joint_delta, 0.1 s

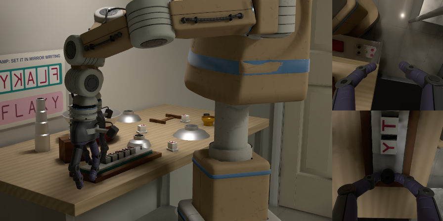R joints 84 1 -111 73 -67 0 33, 396 -90 831, 0 0 -100, -64 77 0, 21, tips 0 -19 146, 0 19 146. L joints 90 12 -111 72 -69 6 26, 442 173 867, 0 0 -100, 58 81 0, 41, tips 0 29 146, 0 -28 146. Torso joints 543. Base. Camera 551 1327 1280, -25 -95 -21, -97 25 1

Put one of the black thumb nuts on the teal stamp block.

R495497496491504499495485t500507498i500489496 L500500500500500500500501t500500500i500500500 B500500500
